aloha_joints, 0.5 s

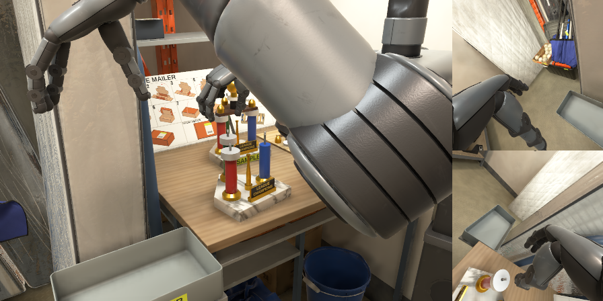R joints 75 50 -51 138 71 -76 34, 405 67 277, 17 -4 -99, 39 92 3, 58, tips 17 10 123, 27 84 125, 6 84 124, -13 40 67. L joints 100 146 -60 123 -84 101 -132, 291 441 408, 0 -1 -100, -64 -77 1, 96, tips 17 13 122, 29 -106 123, 6 -107 125, -18 -107 121. Torso joints 602. Base. Camera -138 667 509, 62 -69 -38, -75 -66 -3
[1.745, 2.554, -1.050, 2.151, -1.459, 1.758, -2.310, 1.00, 0.017, 0.013, 0.122, 0.029, -0.106, 0.123, 0.006, -0.107, 0.125, -0.018, -0.107, 0.121, 1.309, 0.868, -0.885, 2.410, 1.241, -1.332, 0.589, 0.60, 0.017, 0.010, 0.123, 0.027, 0.084, 0.125, 0.006, 0.084, 0.124, -0.013, 0.040, 0.067, 0.602, 0.000, 0.000, 0.000]

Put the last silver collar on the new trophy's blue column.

[1.745, 2.555, -1.052, 2.151, -1.460, 1.756, -2.312, 1.00, 0.017, 0.013, 0.122, 0.029, -0.106, 0.123, 0.006, -0.107, 0.125, -0.018, -0.107, 0.121, 0.970, 1.267, -0.651, 2.480, 1.491, -1.133, 0.128, 0.60, 0.017, 0.009, 0.123, 0.027, 0.083, 0.125, 0.006, 0.084, 0.125, -0.013, 0.040, 0.067, 0.602, 0.000, 0.000, 0.000]
